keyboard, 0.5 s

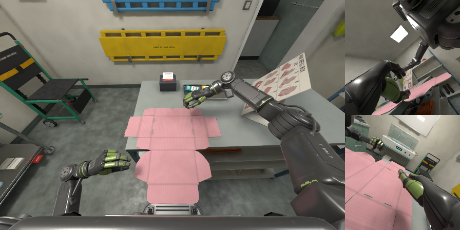R 114 462 437, -26 95 -18, -97 -25 5, 0, tips 64 95 79, 23 80 105, 4 84 111, -14 79 106, -32 68 91. L -186 483 149, 92 35 15, -34 93 -9, 40, tips 15 -19 124, 24 -74 125, 6 -75 125, -10 -40 66, -21 -39 59. Base. Head 0 49. Camera 1387, 0 76 65, 100 0 0

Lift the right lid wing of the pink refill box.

R> r2 s3 L> r1 s2 B -3 0 0.0
